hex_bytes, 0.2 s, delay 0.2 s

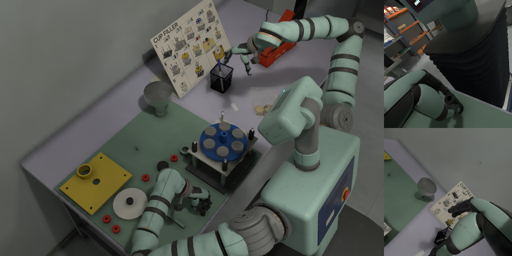R 151 898 1004, 0 100 0, -78 0 62, 81, tips 13 -10 103, 18 89 104, 3 90 105. L 24 1201 606, 9 97 -24, -93 0 -37, 6, tips 13 -27 104, 14 -53 105, 5 -37 59. Base. Camera 1993, -1 78 63, 100 1 0

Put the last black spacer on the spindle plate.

80080080080080080000080080080080080080080080080084B7E86528027FD7F3FFF8008008008008008008007FF7EE800800800
